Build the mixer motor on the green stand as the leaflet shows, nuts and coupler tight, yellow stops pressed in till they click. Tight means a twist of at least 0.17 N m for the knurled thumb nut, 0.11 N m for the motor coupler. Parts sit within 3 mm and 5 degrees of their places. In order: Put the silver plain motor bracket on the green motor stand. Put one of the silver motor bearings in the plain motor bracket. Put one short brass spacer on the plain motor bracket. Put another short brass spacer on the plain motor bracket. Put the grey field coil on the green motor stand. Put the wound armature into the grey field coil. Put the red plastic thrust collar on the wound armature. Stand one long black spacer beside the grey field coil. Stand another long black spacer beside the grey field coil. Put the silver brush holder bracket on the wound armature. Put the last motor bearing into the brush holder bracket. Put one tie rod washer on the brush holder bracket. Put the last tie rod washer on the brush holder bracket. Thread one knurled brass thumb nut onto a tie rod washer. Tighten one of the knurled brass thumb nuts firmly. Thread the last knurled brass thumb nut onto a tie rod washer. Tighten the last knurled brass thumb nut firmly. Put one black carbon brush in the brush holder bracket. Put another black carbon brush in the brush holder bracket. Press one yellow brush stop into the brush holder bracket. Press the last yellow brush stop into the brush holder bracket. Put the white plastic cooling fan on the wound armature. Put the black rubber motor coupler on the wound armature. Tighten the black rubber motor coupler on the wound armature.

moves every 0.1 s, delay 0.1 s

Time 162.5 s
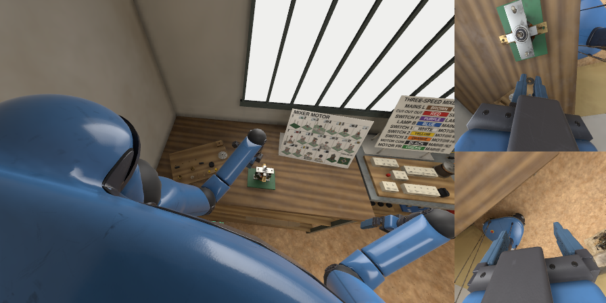C558 R649681272500600500587500451094e582645234 L531691350499600500450500413017e479647292 E530558

L519506494500496499500
L512506495
L506504497
L501501500500500500500
hold
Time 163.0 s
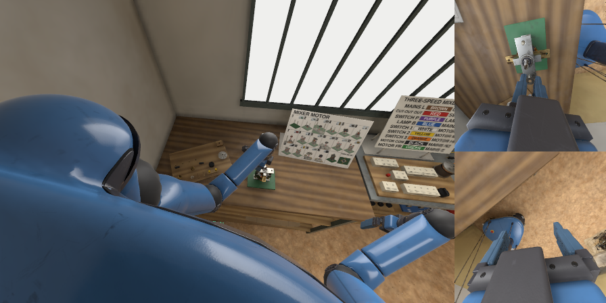C558 R649681272500600500587500451094e582645234 L541693348500600500456500410017e484645293 E530558

hold
hold
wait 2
L500502499
L500505499
L500506500
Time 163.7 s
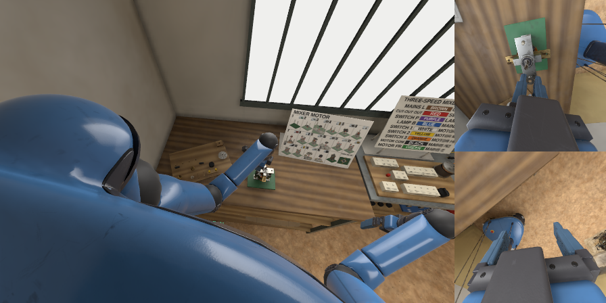C558 R649681272500600500587500451094e582645234 L541694348500600500456500410017e484645293 E530558

L500505500
hold
hold
L500500500
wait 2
L500502500
L500504500
